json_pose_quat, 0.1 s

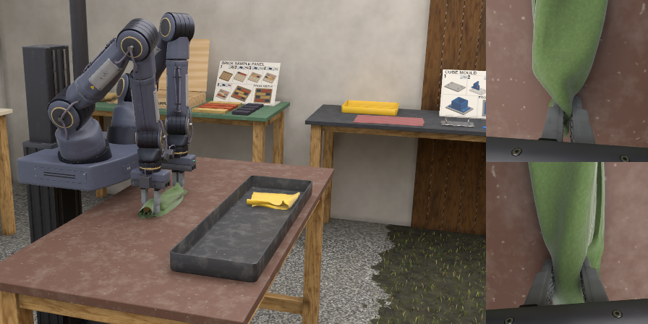R 290 -152 18, 0 1 -100, 100 1 0, 27. L 289 57 18, 0 0 -100, -100 -1 0, 7. Base. Camera 1082 -1722 618, -29 92 -25, 95 31 1
{"right": {"position": [0.290, -0.152, 0.018], "rotation": [0.003, -0.703, -0.711, -0.001], "gripper": 0.027}, "left": {"position": [0.289, 0.057, 0.018], "rotation": [0.001, -0.712, 0.703, 0.000], "gripper": 0.007}, "base": [0.000, 0.000, 0.000]}

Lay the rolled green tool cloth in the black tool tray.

{"right": {"position": [0.289, -0.151, 0.042], "gripper": 0.018}, "left": {"position": [0.288, 0.057, 0.041], "rotation": [0.000, -0.712, 0.703, -0.001], "gripper": 0.005}}
